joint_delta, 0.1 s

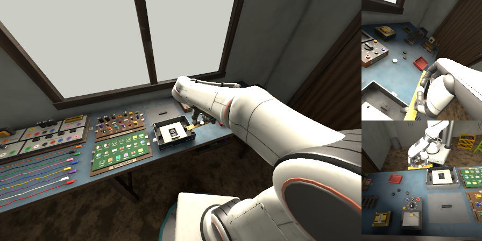R joints -26 -6 118 -63 83 77, 503 75 105, 0 2 -100, 49 -87 -1, 9, tips 24 42 155, 26 80 158, 9 64 89, -14 60 80, -31 60 72. Torso joints 338. Base. Head 4 45. Camera 21 163 606, 70 5 -71, 8 -100 0

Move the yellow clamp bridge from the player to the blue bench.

R560489536504448503491t501510496i501491495m500499500r500500500l501500500 B500500500 E500500
